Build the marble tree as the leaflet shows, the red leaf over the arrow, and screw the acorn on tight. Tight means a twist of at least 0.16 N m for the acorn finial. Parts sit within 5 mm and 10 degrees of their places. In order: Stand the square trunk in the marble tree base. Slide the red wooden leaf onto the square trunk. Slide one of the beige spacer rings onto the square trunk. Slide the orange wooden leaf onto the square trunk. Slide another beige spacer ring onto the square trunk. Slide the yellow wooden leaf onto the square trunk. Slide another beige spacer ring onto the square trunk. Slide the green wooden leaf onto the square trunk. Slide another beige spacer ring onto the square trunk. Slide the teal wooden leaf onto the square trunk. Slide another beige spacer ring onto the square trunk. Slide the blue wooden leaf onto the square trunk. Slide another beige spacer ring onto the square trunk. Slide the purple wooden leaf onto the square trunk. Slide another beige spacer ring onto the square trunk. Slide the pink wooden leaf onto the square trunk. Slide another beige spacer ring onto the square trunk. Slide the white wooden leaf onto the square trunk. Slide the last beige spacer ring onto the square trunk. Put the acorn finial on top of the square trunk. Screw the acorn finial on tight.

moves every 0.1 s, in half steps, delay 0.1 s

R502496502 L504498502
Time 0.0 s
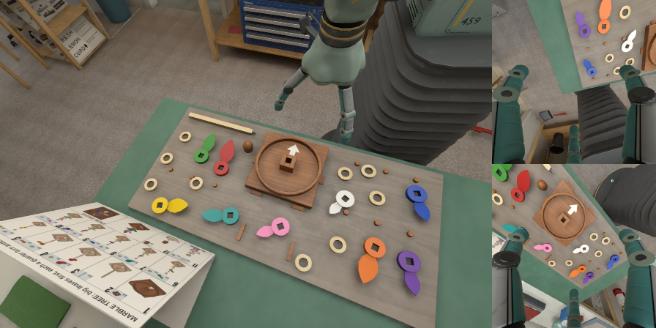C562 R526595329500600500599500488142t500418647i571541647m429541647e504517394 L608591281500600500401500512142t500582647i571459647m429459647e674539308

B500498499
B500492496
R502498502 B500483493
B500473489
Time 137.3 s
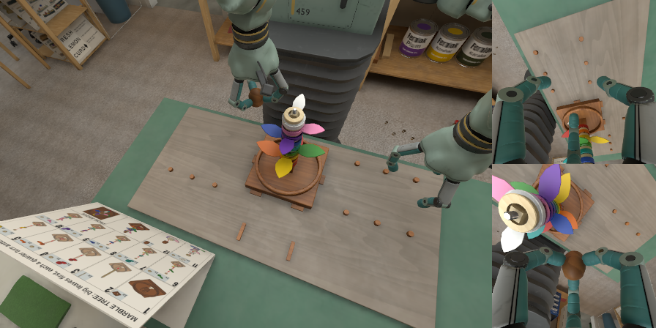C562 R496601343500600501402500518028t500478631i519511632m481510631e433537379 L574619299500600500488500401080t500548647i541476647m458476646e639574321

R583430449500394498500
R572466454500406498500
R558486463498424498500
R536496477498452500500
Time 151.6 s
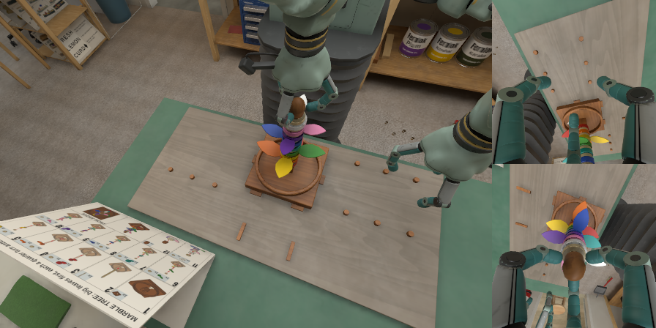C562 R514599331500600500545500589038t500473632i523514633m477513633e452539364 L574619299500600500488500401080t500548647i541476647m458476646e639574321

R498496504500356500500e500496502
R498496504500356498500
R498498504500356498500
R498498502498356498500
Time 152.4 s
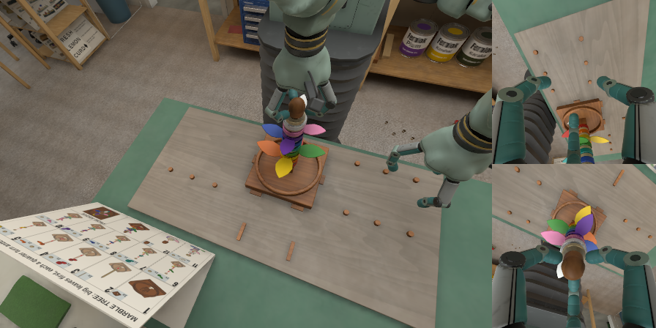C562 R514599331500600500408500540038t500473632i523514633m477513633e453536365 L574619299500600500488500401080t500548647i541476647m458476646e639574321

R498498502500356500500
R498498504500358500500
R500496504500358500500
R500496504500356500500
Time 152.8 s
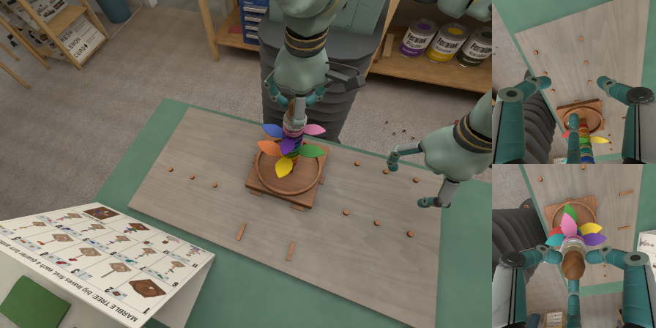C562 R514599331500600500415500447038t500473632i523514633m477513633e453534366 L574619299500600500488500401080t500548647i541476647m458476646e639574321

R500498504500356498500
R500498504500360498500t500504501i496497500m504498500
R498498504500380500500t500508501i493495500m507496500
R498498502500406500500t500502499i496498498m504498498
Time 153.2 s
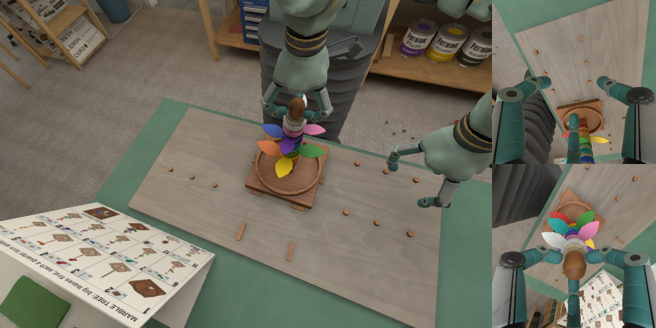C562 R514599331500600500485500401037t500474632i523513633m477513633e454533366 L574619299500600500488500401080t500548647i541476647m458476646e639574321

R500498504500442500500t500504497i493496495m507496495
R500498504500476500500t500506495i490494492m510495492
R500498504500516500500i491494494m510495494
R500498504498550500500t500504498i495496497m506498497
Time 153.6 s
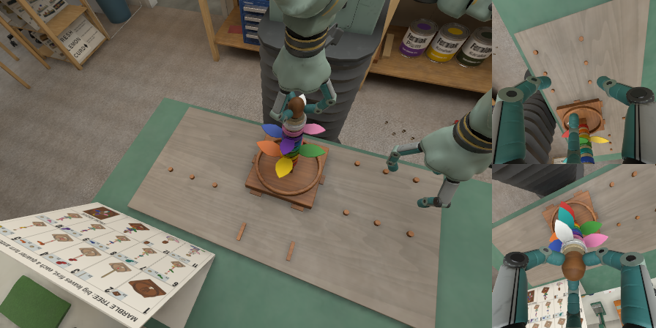C562 R514599331500600500528500404028t500477631i519511631m481510631e454532367 L574619299500600500488500401080t500548647i541476647m458476646e639574321

R500498504498590500500t500503499m505498498
R500500504500618500500
R498500502500636500500
R498500502500642500500t500505498i493496496m506496497
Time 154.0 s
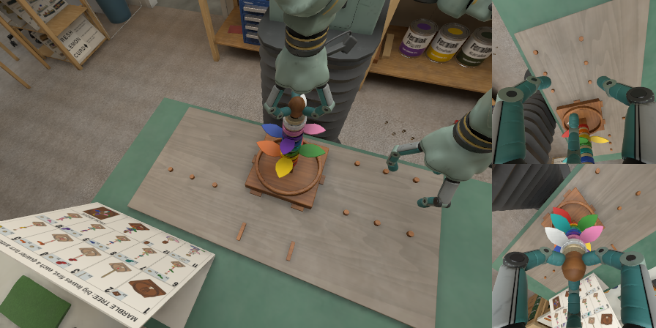C562 R514599331500600500484500401028t500478631i519510631m482511631e454533366 L574619299500600500488500401080t500548647i541476647m458476646e639574321

R498500502500644500500i492496496m507496497
R500498504500644500500t500506497i491495495m508495496
R500498504500644500500e495518493
R500498504500644500500
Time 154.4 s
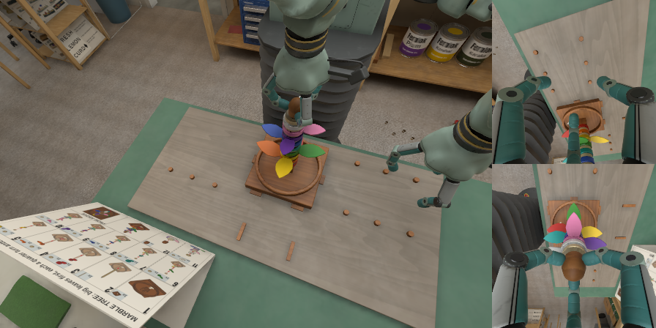C562 R514599331500600500415500448028t500478631i519510631m482511631e453534366 L574619299500600500488500401080t500548647i541476647m458476646e639574321

R498498504500644500500
R498498504500644500500
R498498504500644500500
R500498502500644500500
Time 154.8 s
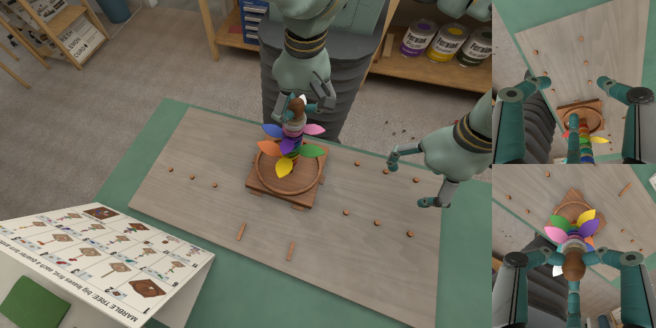C562 R514599331500600501405500531028t500478631i519510631m482510631e452536365 L574619299500600500488500401080t500548647i541476647m458476646e639574321

R500498502500644502500
R500498502500644500500
R500498504500644500500
R498498504500644500500
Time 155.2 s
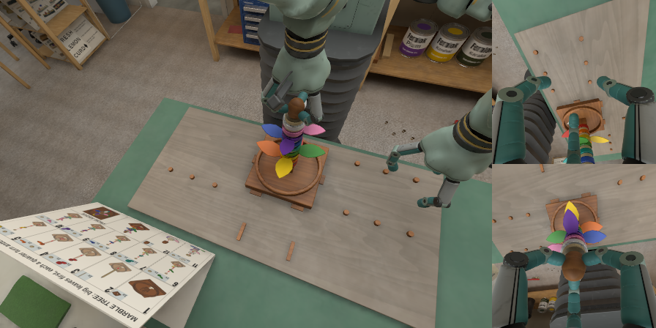C562 R514599331500600500462500592028t500478631i519510631m482510631e452538364 L574619299500600500488500401080t500548647i541476647m458476646e639574321

R498498504500644500500
R498498504500644500500
R500498504500644500500e499524490
R500498504500644500500
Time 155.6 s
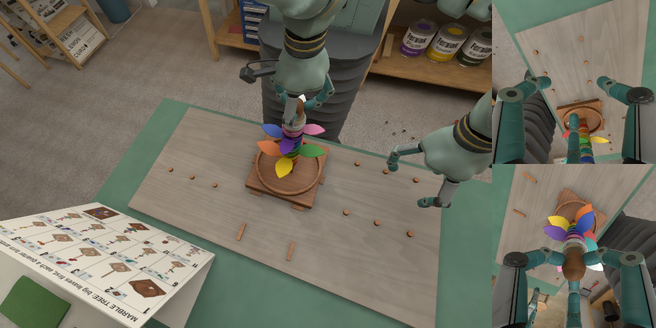C562 R514600331500600500546500589028t500478631i519510631m482510631e451540364 L574619299500600500488500401080t500548647i541476647m458476646e639574321

R500498502500644500500
R500498502500644500500
R500498504500644500500
R500498504500640500500
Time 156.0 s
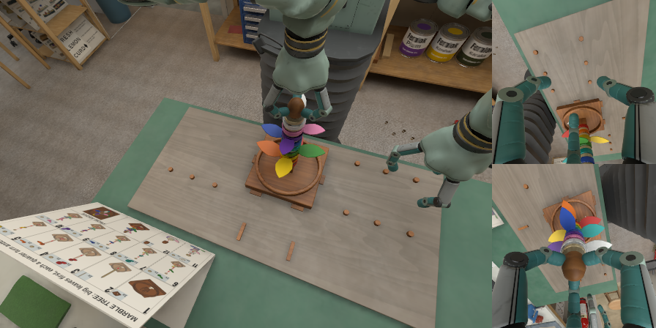C562 R514600331500600500597500523028t500478631i519510631m482510631e451544362 L574619299500600500488500401080t500548647i541476647m458476646e639574321

R500498504500626500500i491496495m507494495
R498498504500604500500
R498498504500568500500
hold
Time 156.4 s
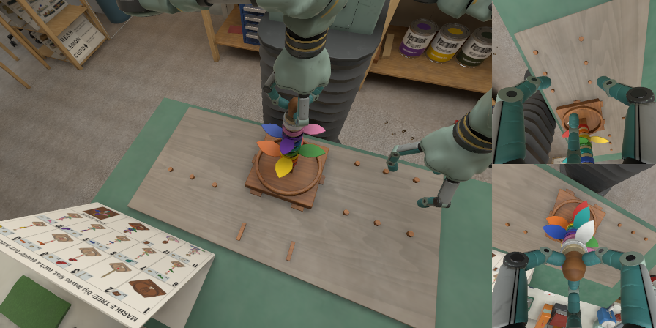C562 R514600331500600500585500448028t500478631i519511631m482510631e451547361 L574619299500600500488500401080t500548647i541476647m458476646e639574321

Rt500504499i495497498m504497498
hold
hold
Rt500502499i497498499m502498499
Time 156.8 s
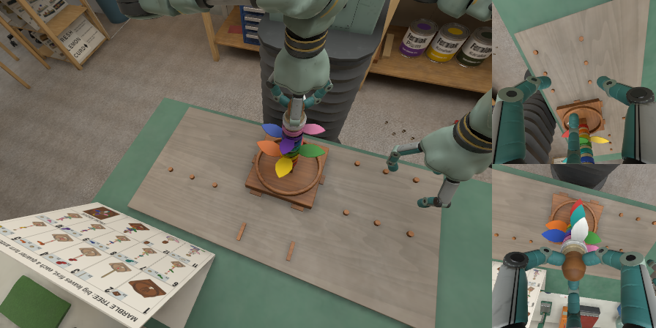C562 R514600331500600500577500436028t500478632i519511632m481510632e451548361 L574619299500600500488500401080t500548647i541476647m458476646e639574321

R500496502t500500499i499500500m501500500
Rt500499500i501501500m499501500
Rt500497500i502501500m498501500
Ri502501499m498501499
hold
Rm498501500
Ri501501501m498501501
R498498504500488500500t500499501i501501501m498501501
R498498504500464500500m499501501
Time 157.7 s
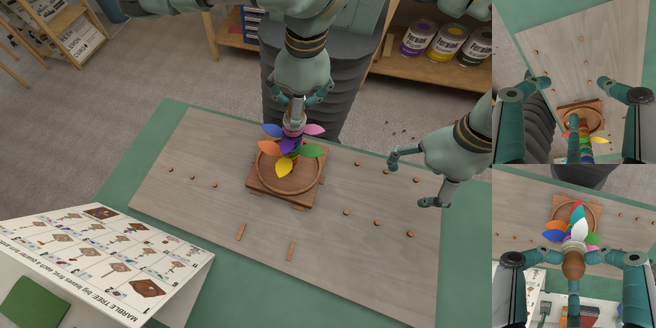C562 R514599331500600500577500436035t500474632i522512631m478512632e451548361 L574619299500600500488500401080t500548647i541476647m458476646e639574321

R498496504500430498500
R498496504500396498500i501501500
R498496504500372500500
R498496504500360500500
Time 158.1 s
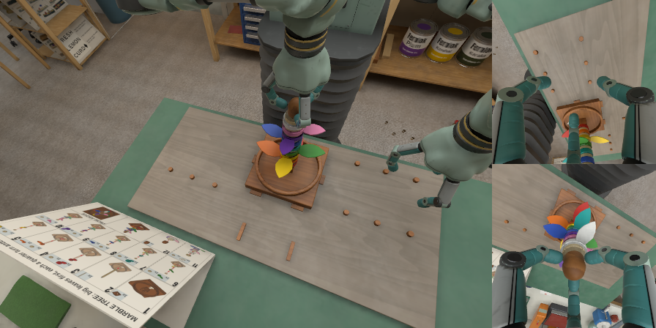C562 R514599331500600500594500467037t500473633i523513632m477513632e451546362 L574619299500600500488500401080t500548647i541476647m458476646e639574321

R500496504500358500500
R500496504500356500500
R500496504500356500500
R498496504500356500500
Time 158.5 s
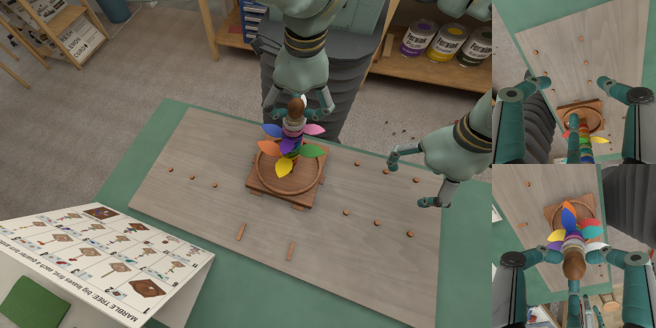C562 R514599331500600501587500549038t500473633i523514632m477513632e451542363 L574619299500600500488500401080t500548647i541476647m458476646e639574321

R498498504500356500500
R498498504500358500500
R500498504500356500500e504494500
R500498504500356500500
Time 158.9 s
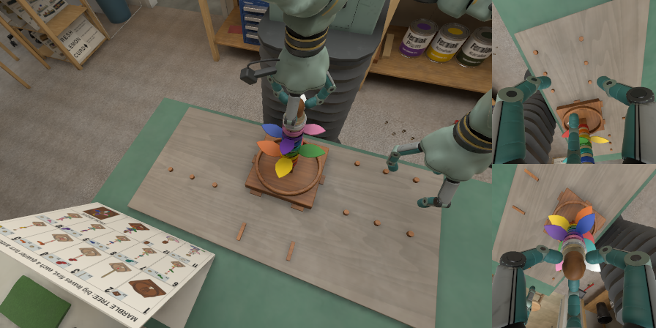C562 R514599331499600501519500598038t500473633i523514632m477513632e452538364 L574619299500600500488500401080t500548647i541476647m458476646e639574321

R500498504500356498500
R500498504500358500500
R498496504500358500500
R498496504500356500500
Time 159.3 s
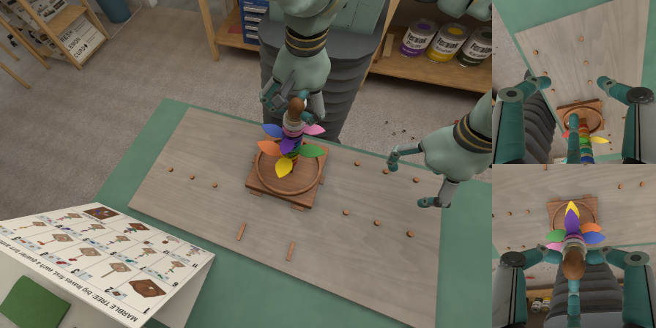C562 R514599331499600500438499578038t500473633i523514632m477513632e452537365 L574619299500600500488500401080t500548647i541476647m458476646e639574321

R500496504500356500500
R498498504500356500500
R500498502500356500500
R498498502502356500500
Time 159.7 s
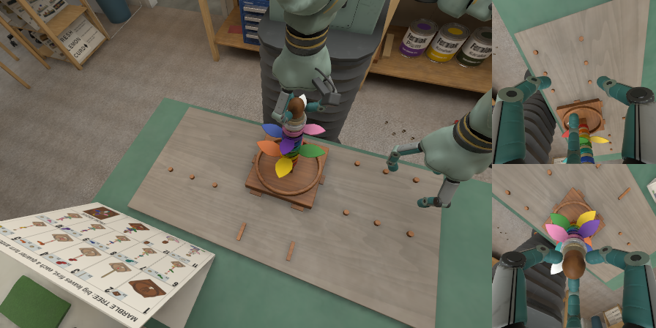C562 R514599331499600500400499504038t500473633i523514632m477513632e453534366 L574619299500600500488500401080t500548647i541476647m458476646e639574321

R500498502500356500500
R498498504500358500500
R500498504500358498500
R498498504502358500500
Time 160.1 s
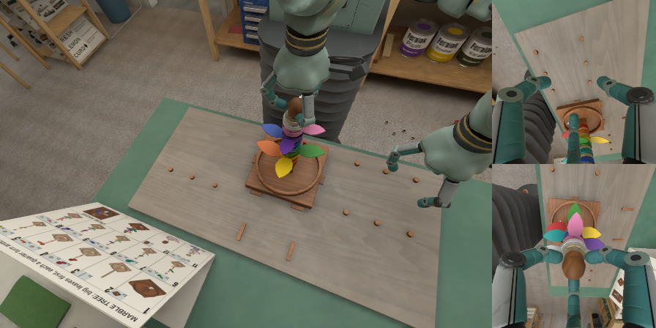C562 R514599331499600499433499426038t500473633i523514632m477513632e453533366 L574619299500600500488500401080t500548647i541476647m458476646e639574321

R498498504500366500500t500509500i493496500m507496500
R498498504500382500500t500502500i499499500m501499500
R500498504500416500500t500504498i495497498m505497498
R500498504500452500500t500500499i498498499m502499499
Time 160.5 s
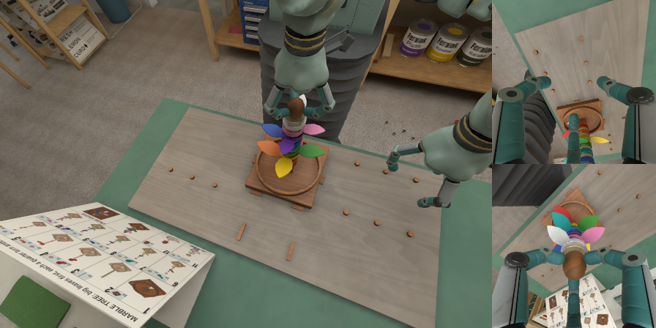C562 R514599331500600499507499400031t500478633i521512633m480511633e453532367 L574619299500600500488500401080t500548647i541476647m458476646e639574321

R500498502500494500500t500504498i494496497m507497497
R500498504500532500500t500506497i491494495m510495495
R500500504500570500500t500507496i490494494m511495494
R500500504500604500500
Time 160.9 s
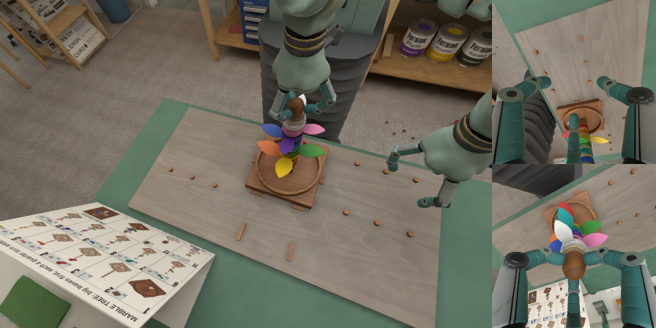C562 R514599331500600500521500402029t500478632i520511632m481510632e454532367 L574619299500600500488500401080t500548647i541476647m458476646e639574321

R498500504500628500500
R498498504500640500500
R498498502498644500500e499516494
R500498502498644500500t500506497m509494495
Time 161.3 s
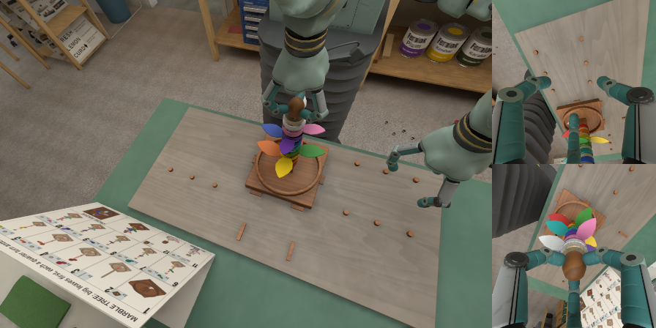C562 R514599331500600500453500412028t500478631i520511631m482511632e453533366 L574619299500600500488500401080t500548647i541476647m458476646e639574321

R500498504498644500500
R500498504500644500500
R500498504500644500500
R500498504500644500500
